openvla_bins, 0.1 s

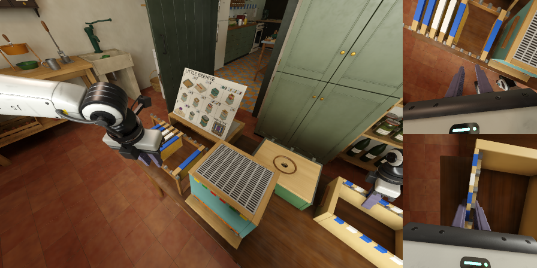R 699 291 566, 18 82 54, -72 48 -50, 18. L -160 94 451, 3 56 83, 99 10 -10, 30. Base. Camera 649, 0 -72 -69

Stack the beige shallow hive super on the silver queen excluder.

127 123 123 128 128 128 1 130 129 131 132 131 130 60 128 128 128
